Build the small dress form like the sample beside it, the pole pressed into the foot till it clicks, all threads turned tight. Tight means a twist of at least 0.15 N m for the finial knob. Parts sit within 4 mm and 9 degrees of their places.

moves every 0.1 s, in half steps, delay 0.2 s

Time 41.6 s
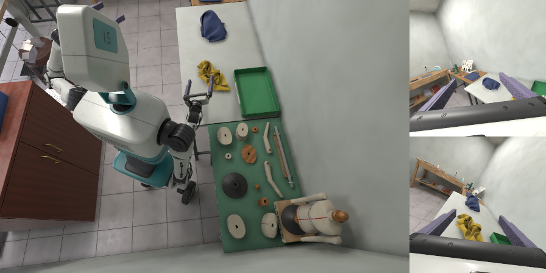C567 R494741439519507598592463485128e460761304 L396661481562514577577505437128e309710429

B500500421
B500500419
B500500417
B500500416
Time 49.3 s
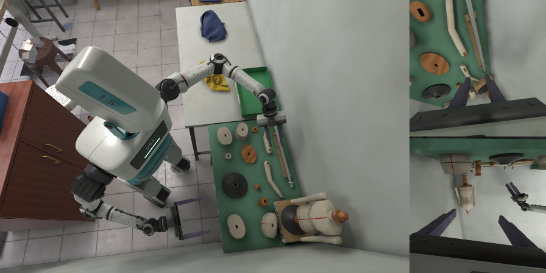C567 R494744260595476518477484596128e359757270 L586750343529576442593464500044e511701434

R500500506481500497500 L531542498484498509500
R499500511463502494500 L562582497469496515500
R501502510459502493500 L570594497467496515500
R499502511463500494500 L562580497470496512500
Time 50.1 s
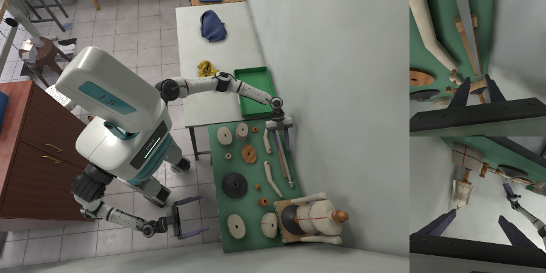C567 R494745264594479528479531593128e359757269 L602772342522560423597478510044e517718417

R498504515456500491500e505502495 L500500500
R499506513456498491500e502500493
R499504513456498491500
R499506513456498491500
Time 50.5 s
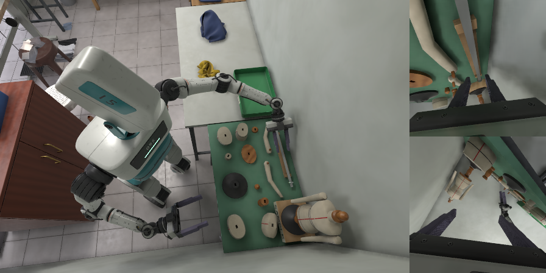C567 R493746267592484535481561577128e360757268 L602771342522560423597478511044e516718418

R499506513456500491500
R499506511456500491500
R499508511456498491500
R498508509456498491500
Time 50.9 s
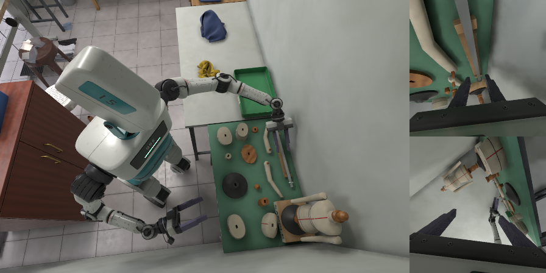C567 R493747269591490540485582555128e361757266 L602771342522560423597478511044e516718418

R498508509458498491500
R500506508458498491500
R500506506456498489500
R499506504456498489500
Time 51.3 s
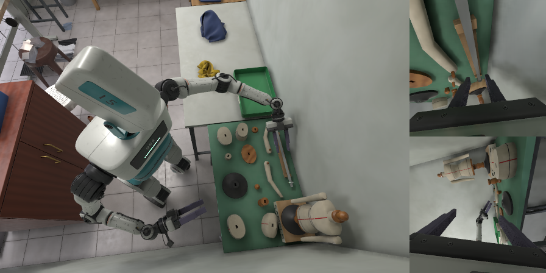C567 R493749271590497543491596525128e361756264 L602771342522560423597478511044e516718418

R499508504456496489500
R501506504458496489500e504500491
R501506502458498489500
R500504500458498489500
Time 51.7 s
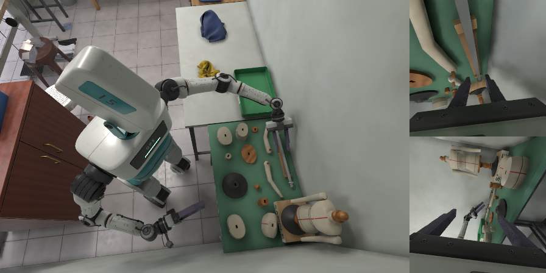C567 R493750272589505545501599488128e361756261 L602772342522560423597478511044e516718418

R500504500458496489500
R501504498458496489500
R501502498458498489500
R501500498457498487500
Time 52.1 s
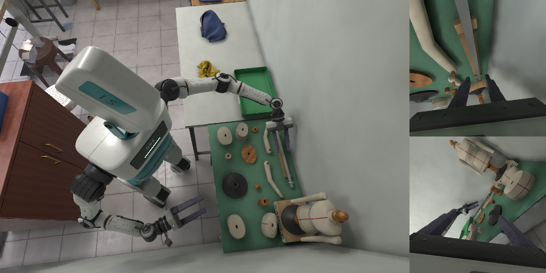C567 R493751272589512544510589456128e361755258 L602771342522560423597478511044e516718418

R501500496457496487500
R501500496457496487500
R501500498464496489500
R499500498480498495500
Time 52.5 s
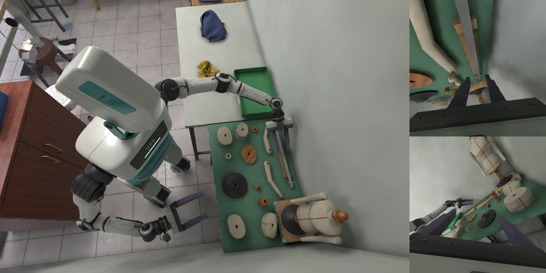C567 R493751271589517542518572433128e360753255 L602771342522560423597478511044e516718418

hold
hold
hold
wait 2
L501500502
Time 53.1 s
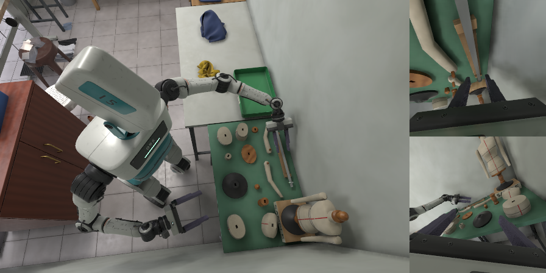C567 R493751271589518541520565427128e360753254 L602771343522560423597478511044e516718418

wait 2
L507520481
L514538461
L513544451
L514538455
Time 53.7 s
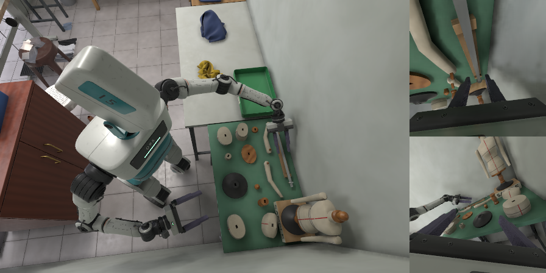C567 R493751271589518541520565427128e360753254 L603777337522560423597478510044e518720412

L512530461500500500500
L508522471
L504514484
hold
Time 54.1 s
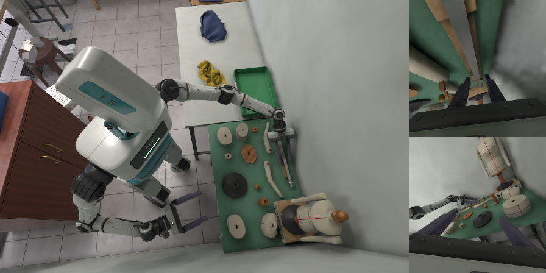C567 R493751271589518541520565427128e360753254 L606782330522560423597478510044e521722400

hold
L500500500500500500460
L500500500500500500460
L500500500500500500460
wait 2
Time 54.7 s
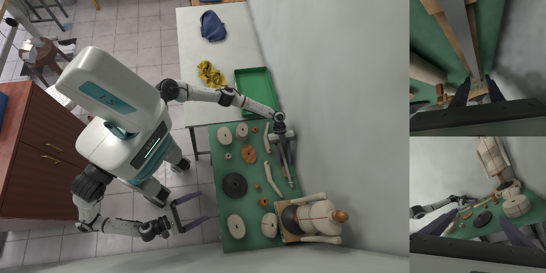C567 R493751271589518541520565427128e360753254 L606783329522560423597478510044e521722400

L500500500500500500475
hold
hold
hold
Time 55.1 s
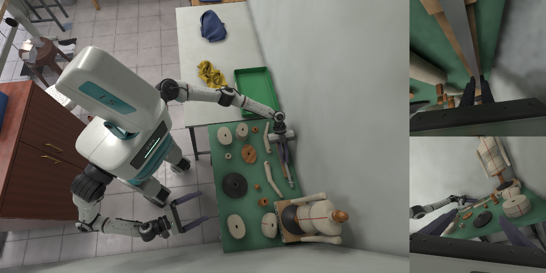C567 R493751271589518541520565427128e360753254 L606783329522560423597478510015e521722399

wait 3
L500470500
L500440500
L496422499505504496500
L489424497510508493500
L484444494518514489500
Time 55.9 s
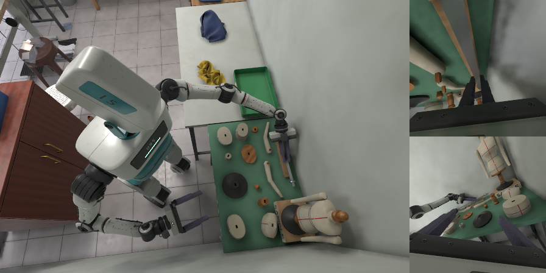C567 R493751271589518541520565427128e360753254 L605773329522561424597476509015e521718406

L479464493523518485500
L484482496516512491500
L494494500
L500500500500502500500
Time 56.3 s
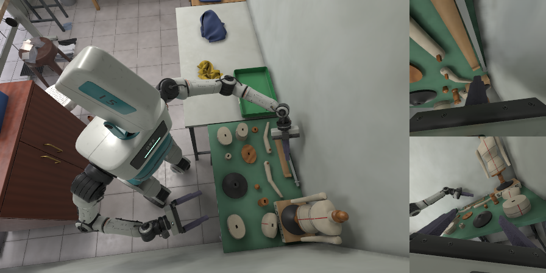C567 R493751271589518541520565427128e360753254 L602764328520569431595468496000e522712410

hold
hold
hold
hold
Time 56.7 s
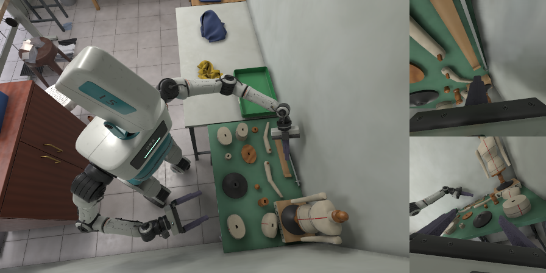C567 R493751271589518541520565427128e360753254 L602764328520569431595468495000e522712410

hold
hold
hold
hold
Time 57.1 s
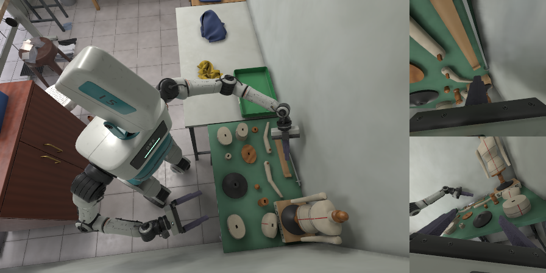C567 R493751271589518541520565427128e360753254 L602764328520569431595468495000e522712410

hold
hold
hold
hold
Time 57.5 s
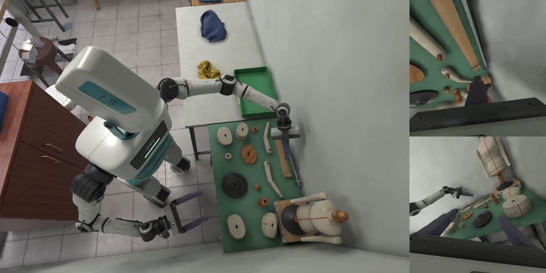C567 R493751271589518541520565427128e360753254 L602764328520569431595468495000e522712410

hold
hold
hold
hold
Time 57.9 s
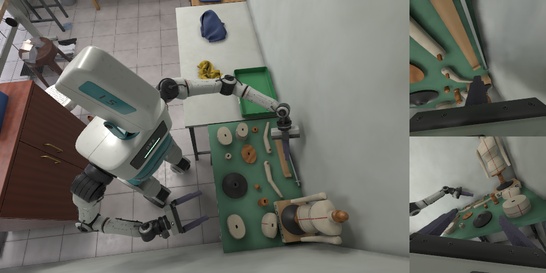C567 R493751271589518541520565427128e360753254 L602764328520569431595468495000e522712410

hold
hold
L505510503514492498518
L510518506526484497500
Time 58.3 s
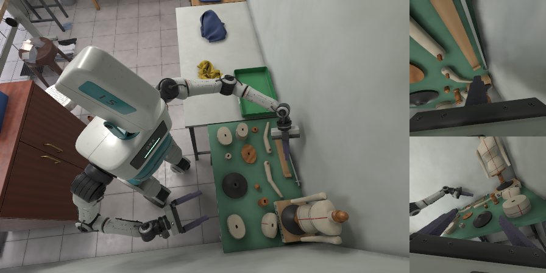C567 R493751271589518541520565427128e360753254 L602764328520570432595468496000e522712410

L512518507531482498500
L515520508531480498500
L514520506530480496500
L512520507530480496500
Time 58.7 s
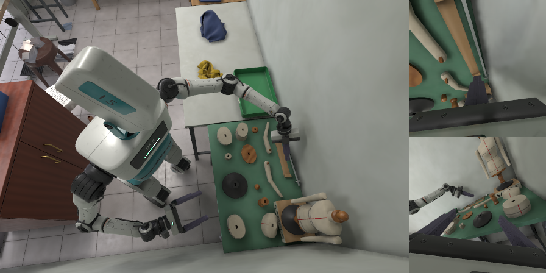C567 R493751271589518541520565427128e360753254 L605768330529582450594467501018e524708408

L513520509531480498500
L515518508531480498500
L515518508530480496500
L512518507528480496500
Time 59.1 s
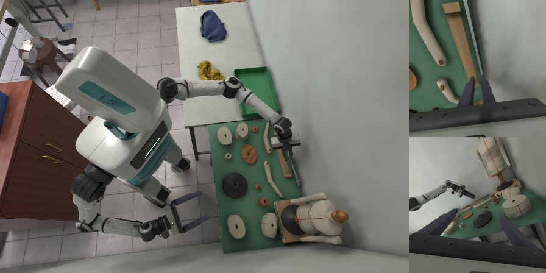C567 R493751271589518541520565427128e360753254 L608772332537590478593463508018e527706399

L512516507529480498500
L512514507529482498500
L507506504518488497500
L501502504
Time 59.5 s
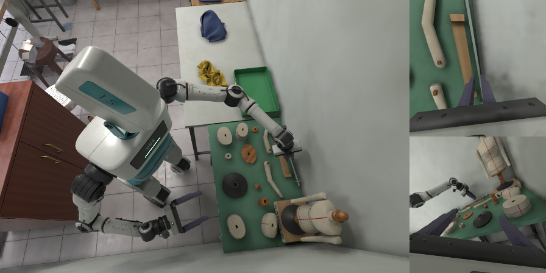C567 R493751271589518541520565427128e360753254 L610776333540592502591460512018e529705385

hold
hold
L510524499
L518544499
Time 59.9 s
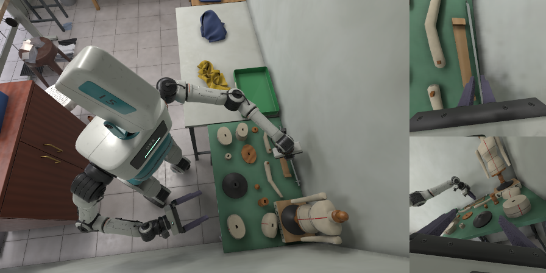C567 R493751271589518541520565427128e360753254 L611776334541591503590459513018e529705383

L518544499501500502500
L513530501
L506514500
hold
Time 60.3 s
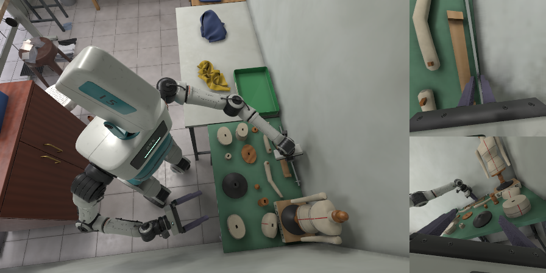C567 R493751271589518541520565427128e360753254 L614784334540592503591460513018e528708375

hold
L500500500499500498495
L500500500
hold
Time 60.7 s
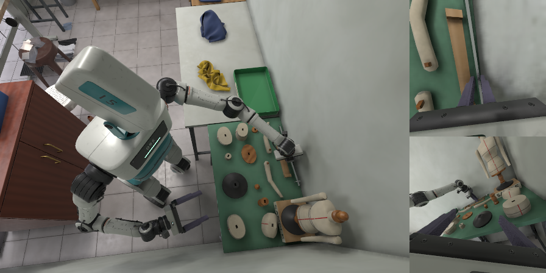C567 R493751271589518541520565427128e360753254 L614785334541591503590459513018e528708376

hold
hold
hold
L502506499
L502512499501500502487
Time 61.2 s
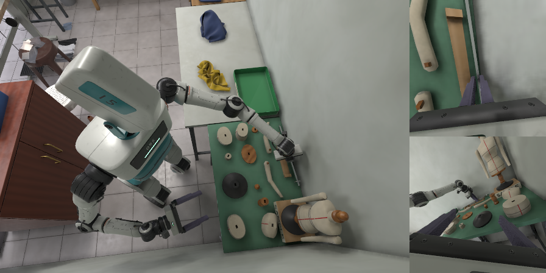C567 R493751271589518541520565427128e360753254 L614784334541591503590459513013e528708376

L502510499
hold
hold
L502510499500500500497
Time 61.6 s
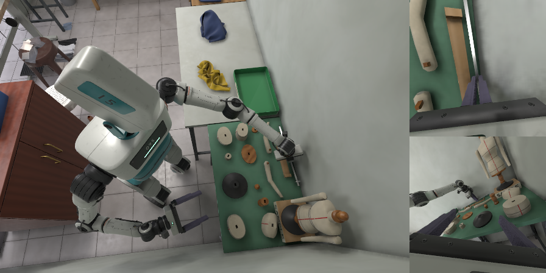C567 R493751271589518541520565427128e360753254 L615785334540592503591460513008e528708374

L504510499
hold
hold
hold
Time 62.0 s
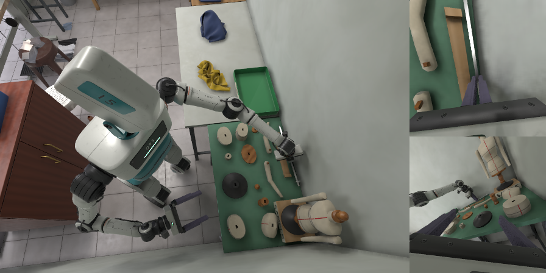C567 R493751271589518541520565427128e360753254 L615785334540591503591460513008e527708373

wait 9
L502510499500500500506
hold
hold
hold
hold
hold
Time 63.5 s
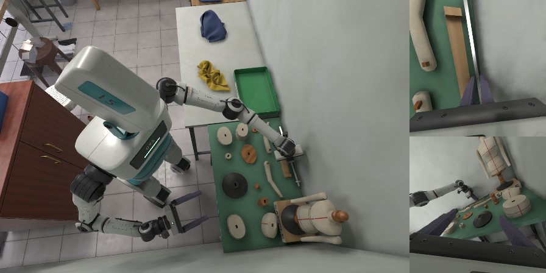C567 R493751271589518541520565427128e360753254 L615786334540592503591460513014e527708373

hold
hold
hold
hold
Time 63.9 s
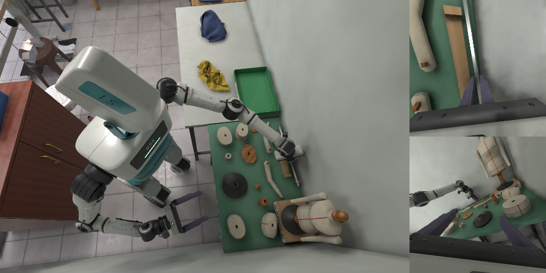C567 R493751271589518541520565427128e360753254 L615786333540592503591460513014e527708373

hold
L500502500500500500486
hold
hold
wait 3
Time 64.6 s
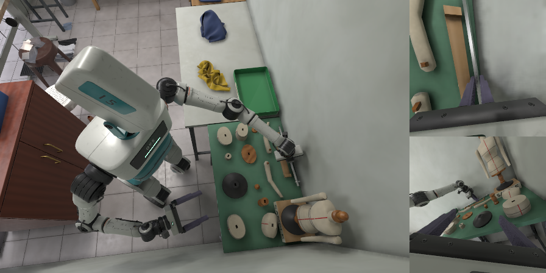C567 R493751271589518541520565427128e360753254 L615786333540591503591460513008e527708373

hold
hold
L498484501
L494466500
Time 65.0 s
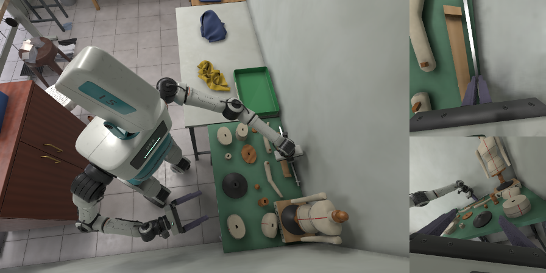C567 R493751271589518541520565427128e360753254 L615786333540591503591460513008e527708373

L492450500
L483444498
L474440497
L465436493500504500500
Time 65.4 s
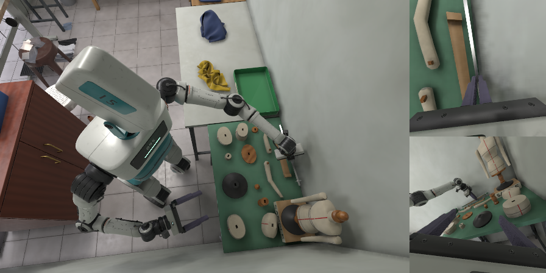C567 R493751271589518541520565427128e360753254 L613777333540591503591460513008e529705379

L450436478498518501500
L438440463494532502500
L434448456492540502500
L434458456492546502500
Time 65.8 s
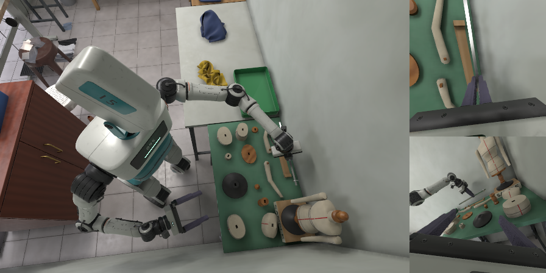C567 R493751271589518541520565427128e360753254 L601763327540591494592460499008e530701391

L431464459492548502500
L428464464492548500500
L427464470493548498500
L427462475493548496500
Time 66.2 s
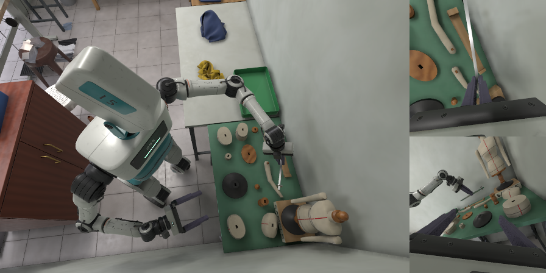C567 R493751271589518541520565427128e360753254 L586755319534590475586459470008e528700401

L430464478493548496500
L433464481492546494500e490486538
L436464485493546491500
L439462488493546490500
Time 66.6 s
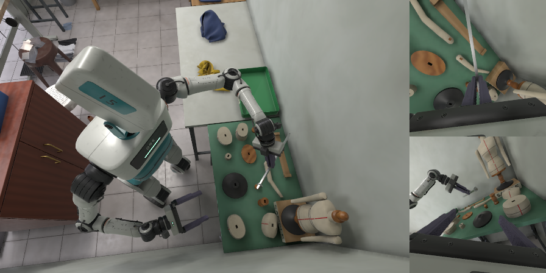C567 R493751271589518541520565427128e360753254 L571747315527587459568453444008e526698411

L445462488490544486500
L450466491491544484500
L454466492491544484500
L459468493491542482500
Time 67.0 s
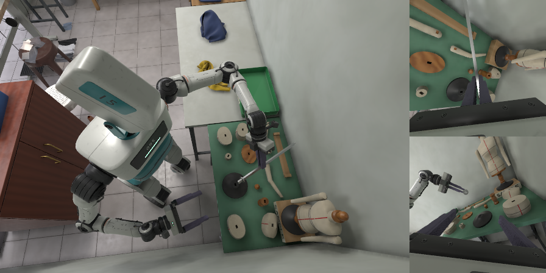C567 R493751271589518541520565427128e360753254 L559739312519582446540443428008e523697418

L463468494490540478500
L467470495489540476500
L474472495489538476500
L478474494487538475500
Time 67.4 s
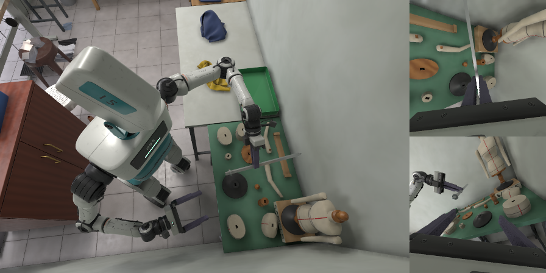C567 R493751271589518541520565427128e360753254 L552734311514576436511435425008e519696424

L481476493486536473500
L485478492486534471500
L487482491486534471500
L490484493483532469500
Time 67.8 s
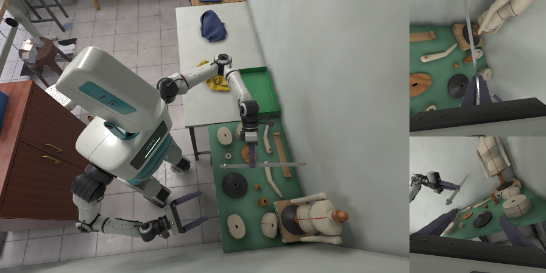C567 R493751271589518541520565427128e360753254 L547728309508565425472429435008e516696429

L493488491483530467500
L495492491482528466500
L497494490480526464500
L498498492480524464500
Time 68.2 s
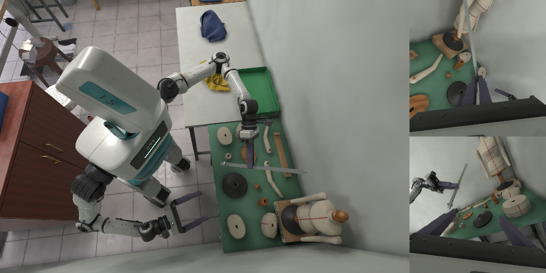C567 R493751271589518541520565427128e360753254 L546726307505553415442432454008e513698432

L496504493480522464500
L495508491477520463500
L495514489477516461500
L493520490478512458500
